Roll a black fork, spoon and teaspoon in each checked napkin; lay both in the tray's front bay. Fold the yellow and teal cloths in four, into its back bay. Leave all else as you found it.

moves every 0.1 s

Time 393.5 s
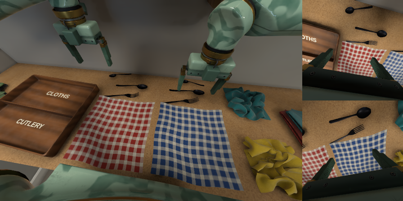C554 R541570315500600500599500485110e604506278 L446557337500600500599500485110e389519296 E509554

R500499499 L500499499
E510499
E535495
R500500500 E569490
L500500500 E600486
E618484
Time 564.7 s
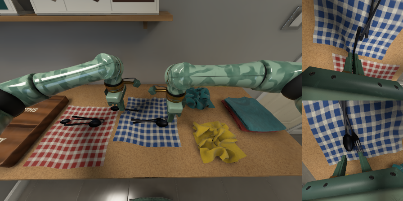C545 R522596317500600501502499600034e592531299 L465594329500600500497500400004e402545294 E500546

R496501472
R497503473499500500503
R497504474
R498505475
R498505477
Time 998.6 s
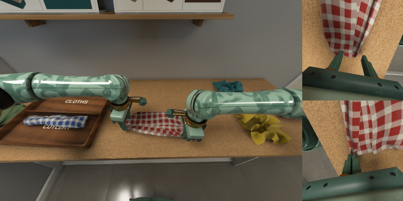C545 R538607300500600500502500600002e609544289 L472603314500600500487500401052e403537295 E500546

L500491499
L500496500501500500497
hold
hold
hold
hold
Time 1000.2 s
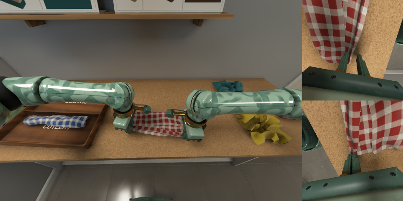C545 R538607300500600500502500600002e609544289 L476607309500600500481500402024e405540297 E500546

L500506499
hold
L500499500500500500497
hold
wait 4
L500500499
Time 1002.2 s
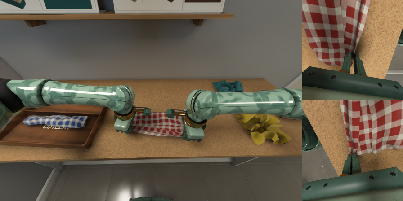C545 R538607300500600500502500600002e609544289 L476609308500600500481500402011e405542296 E500546

L499501498500500500497
hold
L500501498499500500497
hold
L500501498500500500505
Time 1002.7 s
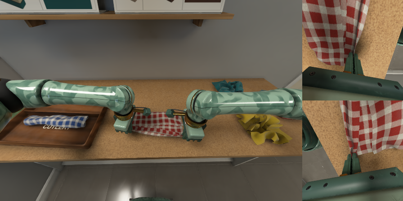C545 R538607300500600500502500600002e609544289 L476609308500600500481500402002e405542296 E500546

hold
L500502498500500500497
hold
L500501498
hold
hold
L500501498499500500504
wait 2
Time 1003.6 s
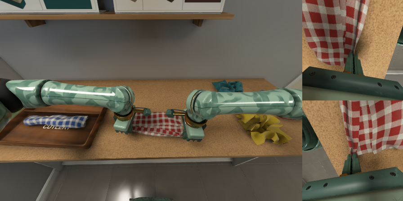C545 R538607300500600500502500600002e609544289 L476609308500600500481500402002e405542296 E500546

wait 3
L500502498
hold
hold
R500499499 L500498497
R500498499 L500495496499499500500
R500498499501500500500 L500493496
R500498499 L500492496500498500500
R501498498 L499493494500497500500
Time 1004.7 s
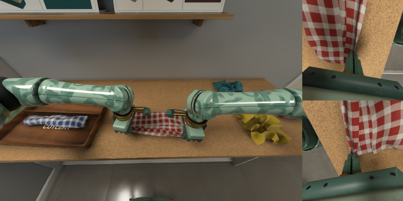C545 R538606300500600501502499600002e609543289 L476607306500600500482500402002e405540296 E500546

R501498498500499500500 L499495493499497500500
L500497493499497500500
R501498499500499500500 L500498492500496500500
R501498499500498500500 L499498491500495500500
L499498490500495500500
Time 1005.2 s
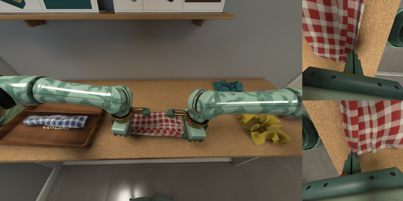C545 R538606300500600501501499600002e610543289 L475606303500600499488499401002e404538296 E500546

R501500499500499500500 L499499490500496500500
R501500499500499500500 L499500491500497501500
hold
L500499498
hold
hold
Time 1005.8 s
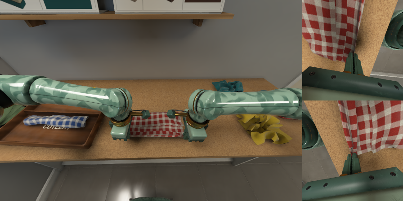C545 R538605299500600501499499600002e610543289 L475605299499600499494499400002e404537296 E500546

hold
R500494501 L500494500500498499500
R500488503499500500500 L500489501501497499500
R500485504 L500486503501496500500
R501485506 L500486504500496500500
R501485508499500500500 L500485506
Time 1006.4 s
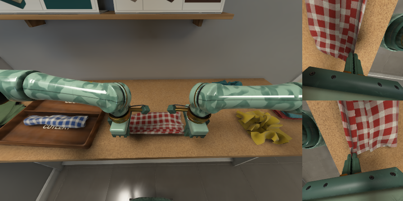C545 R538601301500600500499500600002e610540289 L475601300500600500498500400002e404533296 E500546

R500485509 L500485508499499500500
R500485511499500500500 L500485511
R500485512498500500500 L500485513498500500500
R500486514 L500485514
R500487515498500500500 L500487515498500500500
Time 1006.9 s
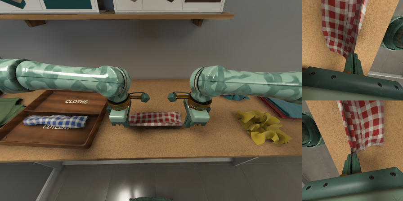C545 R538593308500600497499503600002e609535290 L475593307501600497500497400002e404528295 E500546

R500489517498500500500 L500489517498500500500
R500490518498500500500 L500490519498500500500
R500491519498500500500 L500491519498500500500
R500492520498500500500 L499491520498500500500
R500494521498500500500 L499494520498500500500
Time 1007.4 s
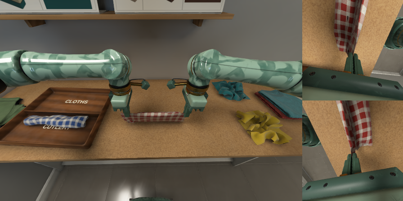C545 R538588317500600492499508600002e605532292 L475588317500600493499493400002e406526296 E500546

R500497521498500500500 L500497521498500500500
R500499521498500500500 L500500521498500500500
R500501521498500500500 L500501520498500500500
R500503520498500500500 L500502520498500500500
R500505519 L500503520
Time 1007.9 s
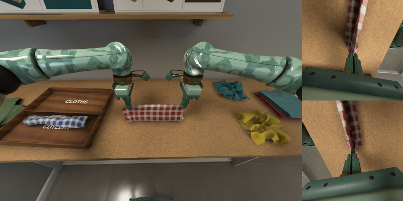C545 R538588328500599488499512599002e600533296 L475588328500599488499488401002e411528299 E500546

R500505518499500500500 L500505518498500500500
R500505517498500500500 L500506517
R500506516498500500500 L500506515498500500500
R500508514498500499500 L499507514498500500500
R500510512498500499500 L500509513498499500500
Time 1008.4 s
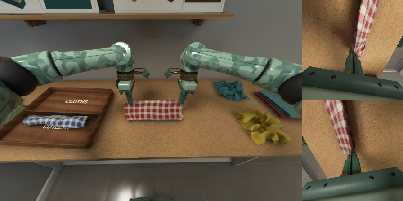C545 R538591337500599484499516599002e593535299 L475591336500599485499485401002e417531301 E500546

R500511511498500500500 L500510512498499500500
R500511511 L500511510
R500510509499500500500 L500510508499500500500
R499506505 L500506505
hold
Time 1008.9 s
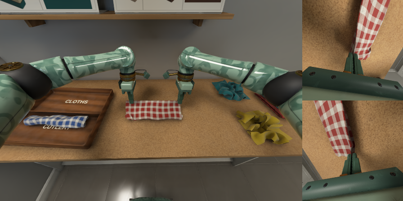C545 R538596342500598481499519598002e589539301 L475596341501598481500481402002e421535303 E500546

hold
hold
hold
R500501503499500500500 L500501504499500500500
R500503507 L500503507
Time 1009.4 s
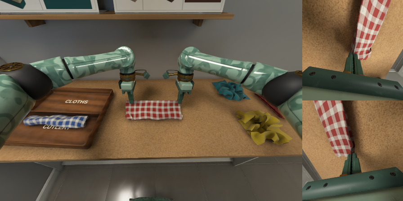C545 R538597343500598481499519598002e588539301 L474597342501598481500481402002e422536303 E500546

R500506509498500500500 L500505509498500500500
R500507508 L501506508498501500500
R500508505499500500500 L500508506
R500508503499500500500 L500509503499500500500
R500510502 L500510501499500500500
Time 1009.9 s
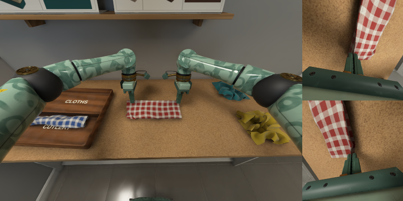C545 R538600346500598478499522598002e583542302 L474600346501598478499478402002e427539304 E500546

R500511501 L500511500
R500511499 L501511499
R500509498 L500510498501500500500
R500508496501500500500 L500508496502500500500
R500507495 L500507495
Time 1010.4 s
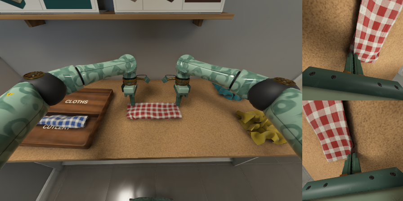C545 R538606346500597478499522597002e583545302 L475606346501598478499478402002e427542304 E500546

R500504496501500500500 L500504496
R500501498
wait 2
L500500500500500500500
hold
L500500499
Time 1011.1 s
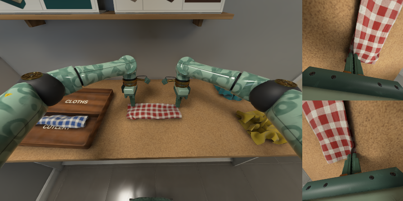C545 R538607345500598479499521598002e584546302 L475606345501598480499480402002e426542303 E500546

hold
hold
hold
hold
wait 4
R500499499500500500512 L500499499500500500512
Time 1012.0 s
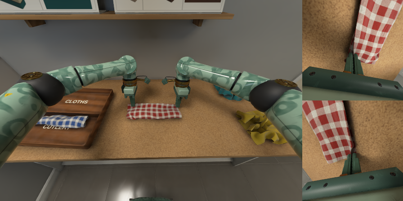C545 R538607345500598479499521598002e584546302 L475606345501598479499480402002e426542303 E500546

hold
hold
L500500500
hold
R500500500
hold
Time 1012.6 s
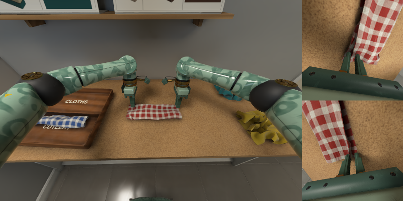C545 R538607345500598479499521598014e584546302 L475606345501598479499479402014e426542303 E500546

hold
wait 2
R500500505503500500500 L499503504502500501500
R500500511505500500500 L498506509504500501503
R501498515507500500500 L499503513506500501500
R500495516508500500509 L499497515507500500507
